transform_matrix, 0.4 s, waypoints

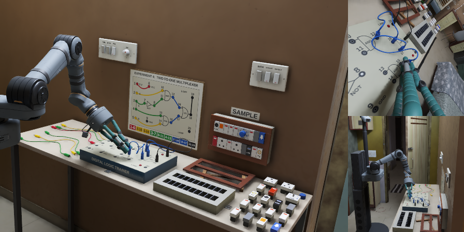R 510 -271 95, 14 -76 -64, 0 -64 77, 15. Base. Camera -688 -1132 682, 84 46 -28, 49 -87 7
matrix: 0.990 -0.001 0.143 0.510 0.109 -0.642 -0.759 -0.271 0.092 0.767 -0.635 0.095; gripper: 0.015
base: 0.000 0.000 0.000

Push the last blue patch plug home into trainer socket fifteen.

matrix: 0.989 0.008 0.147 0.511 0.119 -0.636 -0.763 -0.271 0.088 0.772 -0.630 0.082; gripper: 0.000
